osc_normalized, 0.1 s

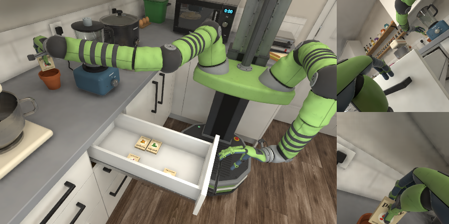R 546 -846 341, -25 -50 -83, -34 -76 56, 10, tips 15 31 147, 23 56 143, 6 56 143. L 524 26 64, 38 -67 -64, -32 55 -77, 118, tips 15 28 141, 23 -111 144, 6 -110 144. Camera 1079 -101 747, -72 -22 -65, -36 93 8

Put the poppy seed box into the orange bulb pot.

[-0.001, -0.013, -0.056, 0.000, 0.000, 0.000, 1.00, 0.000, 0.000, 0.000, 0.000, 0.000, 0.000, 0.000, 0.000, 0.000, 0.000, 0.000, 0.000, 0.000, 0.000, 0.000, -1.00, 0.000, 0.000, 0.000, 0.000, 0.000, 0.000, 0.000, 0.000, 0.000]
